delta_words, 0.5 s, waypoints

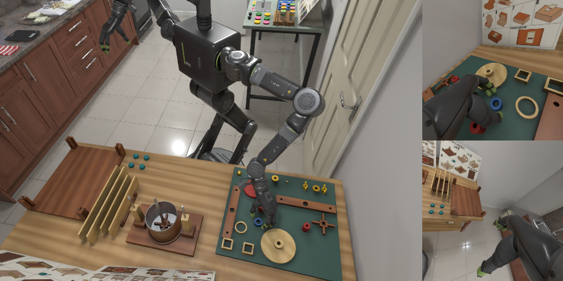R -470 605 1161, 0 100 0, -74 0 -67, 96, tips 15 -12 123, 21 106 124, 4 106 125, -13 107 122, -28 104 102. L 153 1001 462, -24 95 -22, -67 0 75, 47, tips 15 -16 125, 24 -78 126, 6 -78 126, -10 -40 66, -21 -39 59. Base. Camera 1042, -3 74 67, 100 4 0

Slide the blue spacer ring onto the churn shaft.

R tipaway 0 L down 15 away 1 ccw 1 open 1t500500500m500500500r500500499l500500500 B500500500
